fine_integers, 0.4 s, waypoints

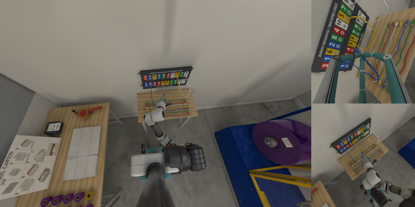R 511 -120 281, 76 -25 -60, -58 15 -80, 4, tips 0 -12 200, 7 -1 196, -7 0 196. Base. Camera 42 -8 1137, 45 -4 -89, -9 -100 0
51107,-11970,28119,-14619,19375,-9933,444,0,-1212,20037,701,-61,19612,-671,-23,19602,0,0,0

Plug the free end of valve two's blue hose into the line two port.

65419,-10762,28494,-16492,16708,-8451,1018,0,-819,19941,-1122,-633,18792,1156,-616,18796,6,9,-3
